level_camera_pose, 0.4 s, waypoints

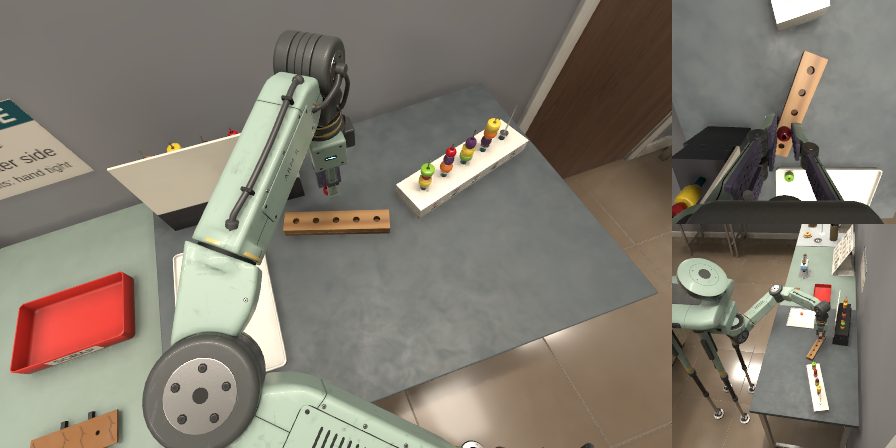R -58 504 359, -1 100 0, 29 0 -96, 18. Base. Camera 1486, -8 88 48, 100 10 0
R485626340499600500529500404018 B500500500

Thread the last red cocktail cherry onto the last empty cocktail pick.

R509621350500600500530500405015 B500499500
